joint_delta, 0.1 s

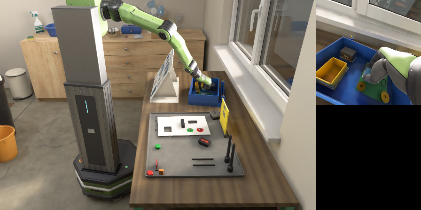R joints -58 69 67 -14 154, 146 -712 60, 28 4 -96, 2 -100 -4, 12, tips 15 28 124, 15 64 125, 6 45 63, -10 43 55. Torso joints 811. Base. Camera -1429 -763 825, 85 20 -49, 22 -98 -2

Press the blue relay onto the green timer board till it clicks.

R517488464560483488t501512497i502489497m500500500r500499501 B500500500
